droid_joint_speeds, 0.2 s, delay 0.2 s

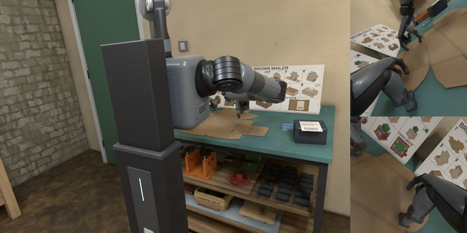R joints 59 36 -70 81 35 -61 67, 697 -76 16, 0 0 -100, 100 0 0, 45, tips 17 4 121, 27 88 122, 6 44 75, -13 40 67. L joints 52 32 -35 56 91 -63 -58, 705 142 10, 6 -15 -99, -36 92 -16, 29, tips 17 -15 108, 27 -77 109, 6 -44 75, -13 -40 67. Torso joints 610. Base. Camera -664 -507 482, 79 54 -30, 53 -84 -10

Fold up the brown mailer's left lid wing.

[-0.03, -0.03, -0.01, -0.07, -0.02, 0.05, -0.01, 0.54, 0.000, 0.000, 0.000, 0.000, 0.000, 0.000, 0.000, 0.000, 0.000, 0.000, 0.000, 0.000, 0.02, -0.02, 0.00, -0.05, 0.01, -0.01, -0.02, 0.70, 0.000, 0.000, 0.000, 0.000, 0.000, 0.000, 0.000, 0.000, 0.000, 0.000, 0.000, 0.000, -0.002, 0.000, 0.000, 0.00]
